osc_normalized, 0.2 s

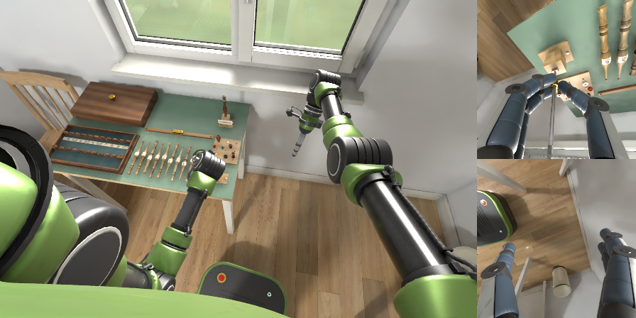R 680 -56 166, 9 1 -100, 99 -14 9, 126, tips 0 -75 146, 12 74 147, -12 74 147. L 487 233 100, 33 -14 -93, 39 92 0, 2, tips 0 10 146, 12 -9 147, -12 -8 147. Camera 98 21 913, 48 15 -86, 29 -96 0

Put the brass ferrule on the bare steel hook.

[0.000, 0.000, 0.000, 0.000, 0.000, 0.000, -1.00, 0.000, 0.000, 0.000, 0.000, 0.000, 0.000, 0.000, 0.000, 0.000, 0.001, 0.000, -0.066, 0.000, 0.000, 0.000, 1.00, 0.000, 0.000, 0.000, 0.000, 0.000, 0.000, 0.000, 0.000, 0.000]
